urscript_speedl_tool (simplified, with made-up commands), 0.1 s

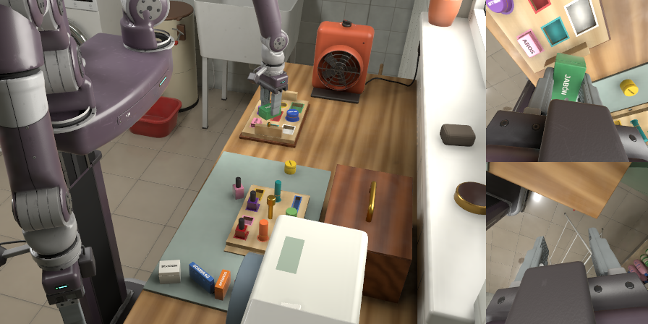R -268 660 487, 0 100 0, 30 0 -95, 60. L 93 745 1291, -1 100 -1, 61 0 -80, 37. Base. Camera 1722, 1 60 80, 100 -1 0

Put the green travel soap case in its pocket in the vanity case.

right: speedl(in_tool([0.000, 0.000, 0.000, 0.00, 0.00, 0.00]), a=5)
right: rq_move(92)
left: speedl(in_tool([0.215, -0.065, -0.014, 0.01, -0.01, -0.64]), a=5)
left: rq_move(254)
set_base([0.000, 0.000, 0.00])
